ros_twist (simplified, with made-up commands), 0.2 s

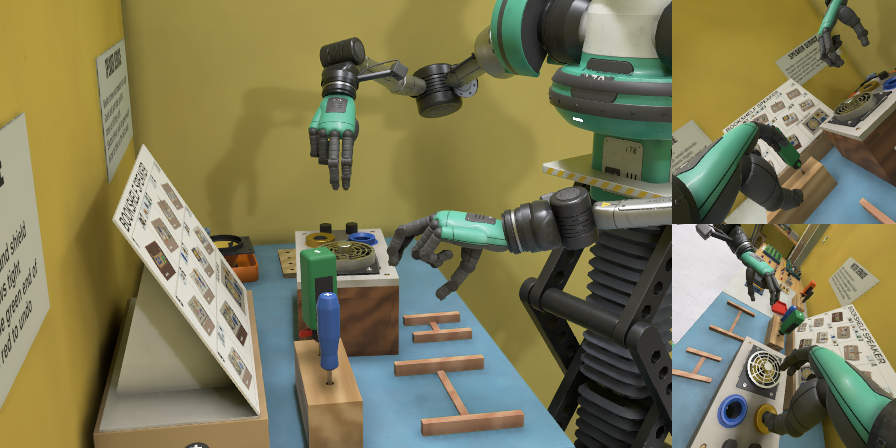R 386 -283 259, 1 1 -100, 65 76 1, 64, tips 15 7 124, 24 86 125, 6 86 125, -10 40 65, -22 39 59. L 451 16 190, 41 -42 -81, -56 58 -59, 65, tips 15 -7 125, 24 -86 126, 6 -87 126, -10 -40 66, -22 -39 60. Base. Camera 1107 858 593, -50 -81 -30, -85 53 -2

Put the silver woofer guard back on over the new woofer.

right_twist: {linear: {x: -0.019, y: -0.029, z: 0.022}, angular: {x: -0.03, y: -0.02, z: -0.03}}
right_gripper: {position: 0.064}
right_thumb: {thumb_x: 0.000, thumb_y: 0.000, thumb_z: 0.000}
right_index: {index_x: 0.000, index_y: 0.000, index_z: 0.000}
right_middle: {middle_x: 0.000, middle_y: 0.000, middle_z: 0.000}
right_ring: {ring_x: 0.000, ring_y: 0.000, ring_z: 0.000}
right_little: {little_x: 0.000, little_y: 0.000, little_z: 0.000}
left_twist: {linear: {x: 0.000, y: 0.000, z: 0.000}, angular: {x: 0.00, y: 0.00, z: 0.00}}
left_gripper: {position: 0.065}
left_thumb: {thumb_x: 0.000, thumb_y: 0.000, thumb_z: 0.000}
left_index: {index_x: 0.000, index_y: 0.000, index_z: 0.000}
left_middle: {middle_x: 0.000, middle_y: 0.000, middle_z: 0.000}
left_ring: {ring_x: 0.000, ring_y: 0.000, ring_z: 0.000}
left_little: {little_x: 0.000, little_y: 0.000, little_z: 0.000}
cmd_vel: {linear: {x: 0.000, y: 0.000}, angular: {z: 0.00}}
